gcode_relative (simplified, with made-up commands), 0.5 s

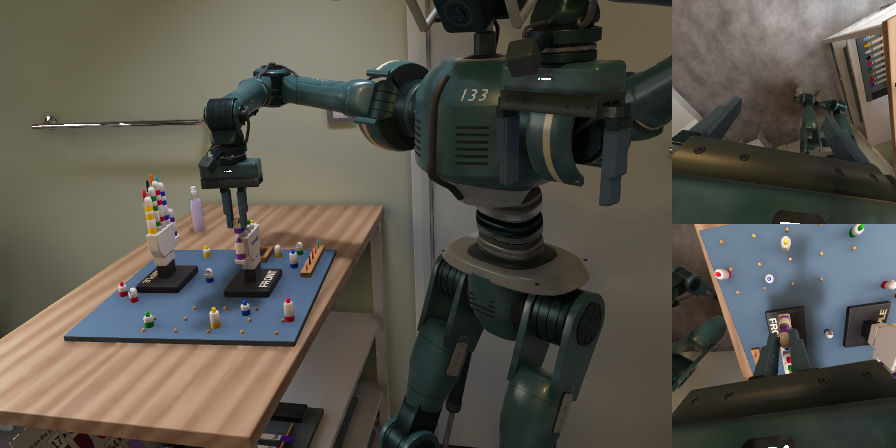R 389 -311 179, 1 0 -100, 76 -65 0, 15. L 352 386 373, 0 0 -100, 0 -100 0, 110. Base. Camera 891 771 552, -53 -78 -32, -81 58 -7

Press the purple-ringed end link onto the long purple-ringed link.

T1 G91 G1 X0.3 Y-0.3 Z-24.1 A0.0 B0.2 C-0.5 S0.2
